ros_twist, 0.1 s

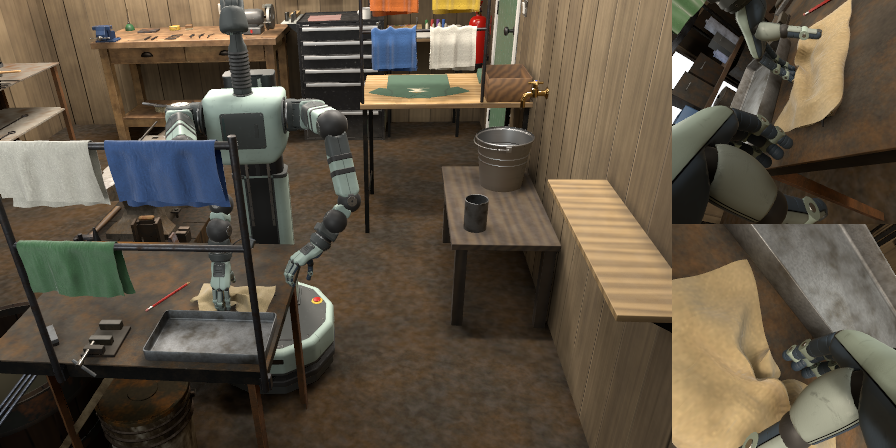R 577 -9 751, -35 3 -93, 93 -9 -36, 81, tips 12 -10 103, 18 88 105, 3 89 106, -10 90 103. L 543 193 775, 9 -14 -99, -53 83 -16, 50, tips 13 -8 105, 18 -71 106, 3 -70 105, -11 -72 102. Base. Camera 1969 364 1724, -88 -3 -47, -1 100 -4

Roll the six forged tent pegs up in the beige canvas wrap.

right_twist: {linear: {x: -0.027, y: 0.002, z: -0.004}, angular: {x: 0.00, y: 0.00, z: 0.00}}
right_gripper: {position: 0.081}
right_thumb: {thumb_x: 0.000, thumb_y: 0.000, thumb_z: 0.000}
right_index: {index_x: 0.000, index_y: 0.000, index_z: 0.000}
right_middle: {middle_x: 0.000, middle_y: 0.000, middle_z: 0.000}
right_ring: {ring_x: 0.000, ring_y: 0.000, ring_z: 0.000}
left_twist: {linear: {x: 0.000, y: 0.000, z: 0.000}, angular: {x: 0.00, y: 0.00, z: 0.00}}
left_gripper: {position: 0.050}
left_thumb: {thumb_x: 0.000, thumb_y: 0.000, thumb_z: 0.000}
left_index: {index_x: 0.000, index_y: 0.000, index_z: 0.000}
left_middle: {middle_x: 0.000, middle_y: 0.000, middle_z: 0.000}
left_ring: {ring_x: 0.000, ring_y: 0.000, ring_z: 0.000}
cmd_vel: {linear: {x: 0.000, y: 0.000}, angular: {z: 0.00}}
